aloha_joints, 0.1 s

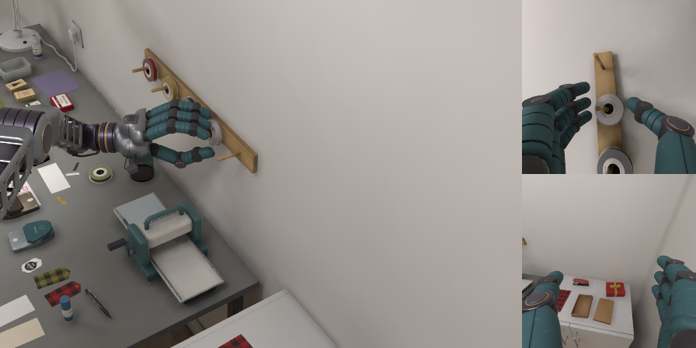R joints 30 35 32 142 -46 -44 64, 624 81 576, 60 77 -22, 80 -60 7, 202, tips 0 -119 232, 37 116 235, 0 116 235, -37 116 235. L joints 98 72 0 42 95 94 -143, 250 1064 380, 99 14 6, 4 17 -98, 80, tips 0 55 231, 37 -53 234, 0 -53 234, -37 -53 234. Torso joints 290. Camera 632 -354 1539, -11 74 -66, 98 19 4
[1.710, 1.255, -0.004, 0.736, 1.663, 1.645, -2.501, 0.39, 0.000, 0.055, 0.231, 0.037, -0.053, 0.234, 0.000, -0.053, 0.234, -0.037, -0.053, 0.234, 0.522, 0.608, 0.560, 2.472, -0.807, -0.760, 1.120, 1.00, 0.000, -0.119, 0.232, 0.037, 0.116, 0.235, 0.000, 0.116, 0.235, -0.037, 0.116, 0.235, 0.290]

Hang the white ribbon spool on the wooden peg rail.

[1.719, 1.236, -0.006, 0.781, 1.658, 1.656, -2.527, 0.45, 0.000, 0.061, 0.231, 0.037, -0.059, 0.234, 0.000, -0.059, 0.234, -0.037, -0.059, 0.234, 0.523, 0.608, 0.560, 2.472, -0.808, -0.760, 1.120, 1.00, 0.000, -0.119, 0.232, 0.037, 0.116, 0.235, 0.000, 0.116, 0.235, -0.037, 0.116, 0.235, 0.290]
